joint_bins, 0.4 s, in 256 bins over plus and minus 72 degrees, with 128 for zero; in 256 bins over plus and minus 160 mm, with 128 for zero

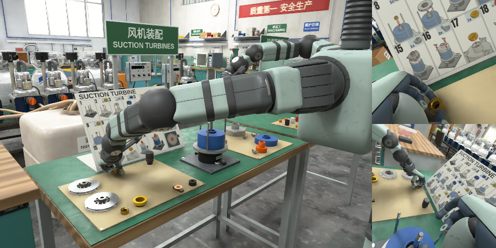R joints 113 34 70 99 33 -19 -45, 498 -3 215, -30 34 -89, 73 68 1, 28, tips 13 12 90, 13 67 91, 5 37 59, -8 33 53. L joints 78 52 75 64 20 -6 -53, 638 336 2, 9 -42 -90, -98 -19 -1, 8, tips 14 -24 90, 15 -53 92, 5 -37 57, -8 -34 52. Torso joints 744. Base. Camera -164 769 416, 70 -67 -26, -69 -73 1

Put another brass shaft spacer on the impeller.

135 143 125 133 134 119 121 88 128 128 128 128 128 128 128 128 129 128 128 128 138 134 128 149 139 138 132 0 128 128 128 128 128 128 128 128 126 128 128 126 128 128 128 128
